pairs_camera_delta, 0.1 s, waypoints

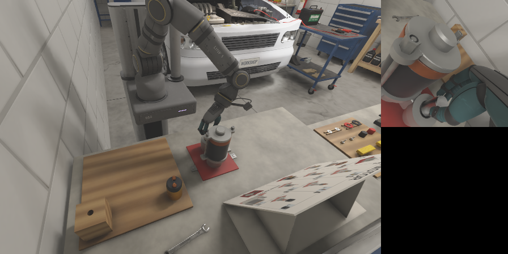R 70 20 666, -4 74 67, -83 35 -44, 18, tips 13 24 105, 18 54 105, 4 55 106. Base. Camera 1379, 4 -74 -67

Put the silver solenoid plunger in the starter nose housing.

position x=-1 y=+16 z=+15 rotation rx=+0.2 ry=-0.2 rz=-0.6 grip=-15 thumb thumb_x=+1 thumb_y=+13 thumb_z=-3 index index_x=-1 index_y=-7 index_z=-2 middle middle_x=+0 middle_y=-7 middle_z=-2 | base forward=+0 left=+0 turn_left=+0.0
